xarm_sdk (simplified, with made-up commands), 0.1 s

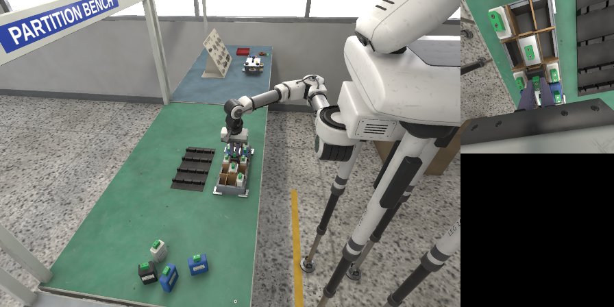R 595 -173 116, 0 -1 -100, 100 0 0, 12. Base. Camera 459 695 852, 14 -75 -64, -99 -16 -2
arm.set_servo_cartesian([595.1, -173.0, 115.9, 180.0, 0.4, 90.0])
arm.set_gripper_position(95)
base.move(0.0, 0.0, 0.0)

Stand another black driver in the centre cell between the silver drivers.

arm.set_servo_cartesian([595.1, -173.0, 99.9, 179.9, 0.4, 90.0])
arm.set_gripper_position(2)
